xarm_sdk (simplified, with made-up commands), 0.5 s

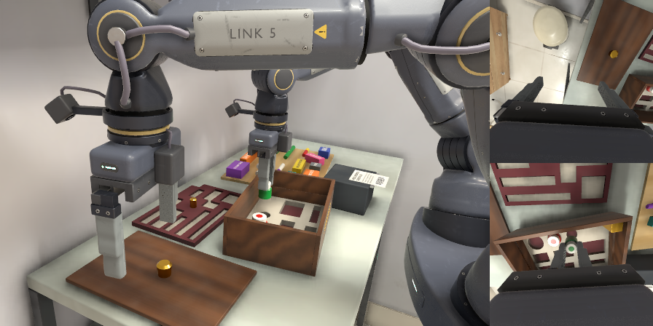R 495 -6 100, -1 0 -100, -14 -99 0, 21. L 562 379 177, 0 0 -100, 0 -100 0, 110. Base. Camera 361 717 416, 23 -91 -35, -96 -26 5
right.set_servo_cartesian([494.7, -6.2, 100.4, 179.9, 0.4, -8.0])
right.set_gripper_position(162)
left.set_servo_cartesian([562.0, 378.8, 176.6, 179.9, 0.1, 0.0])
left.set_gripper_position(850)
base.move(0.0, 0.0, 0.0)

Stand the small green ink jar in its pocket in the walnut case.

right.set_servo_cartesian([493.9, -6.5, 58.7, 179.9, 0.5, -8.0])
right.set_gripper_position(140)
left.set_servo_cartesian([562.0, 378.8, 176.6, 180.0, 0.0, 0.0])
base.move(-0.2, 0.1, 0.0)
